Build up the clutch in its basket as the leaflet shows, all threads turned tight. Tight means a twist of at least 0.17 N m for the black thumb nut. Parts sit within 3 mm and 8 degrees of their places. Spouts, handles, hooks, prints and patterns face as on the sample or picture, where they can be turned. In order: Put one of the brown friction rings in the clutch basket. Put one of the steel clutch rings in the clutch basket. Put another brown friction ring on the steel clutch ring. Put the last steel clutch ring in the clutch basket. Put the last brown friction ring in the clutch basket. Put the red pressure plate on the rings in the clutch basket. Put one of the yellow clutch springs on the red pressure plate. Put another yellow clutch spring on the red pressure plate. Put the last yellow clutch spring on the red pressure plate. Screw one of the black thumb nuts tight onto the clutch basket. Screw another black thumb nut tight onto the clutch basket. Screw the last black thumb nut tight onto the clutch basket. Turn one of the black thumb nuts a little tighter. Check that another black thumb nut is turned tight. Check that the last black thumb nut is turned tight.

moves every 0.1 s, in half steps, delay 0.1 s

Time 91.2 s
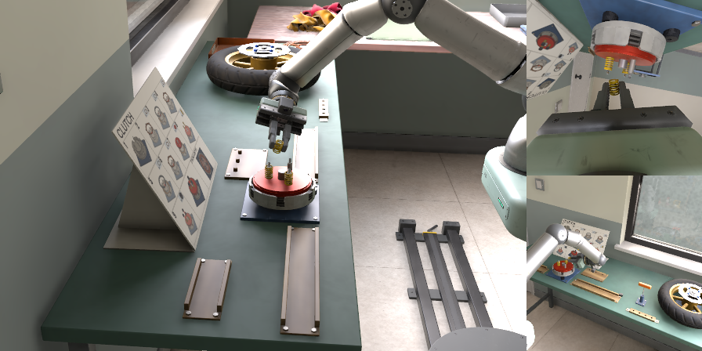C527 R510647579493528404597523499017e575571603

R527506478480502470500
R511504478490502485500
R504504487495500495500
R501502496
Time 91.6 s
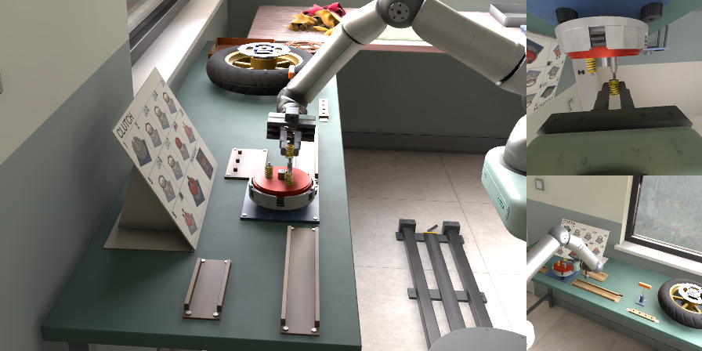C527 R515648574494515401600503495017e574573605

hold
hold
hold
R500494500499498496500
R500490500499496494500
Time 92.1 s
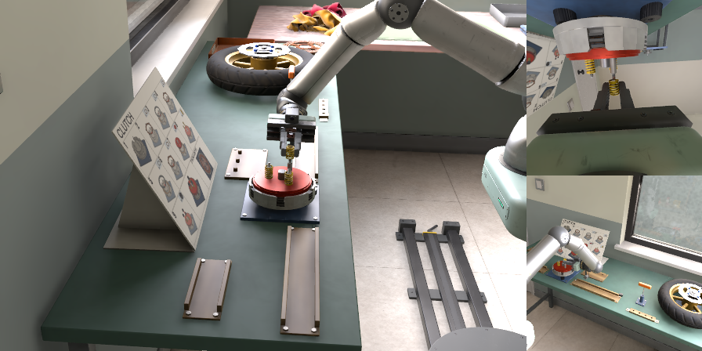C527 R515648574495514401600503495017e574574605

hold
hold
hold
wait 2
R500506500500498500500
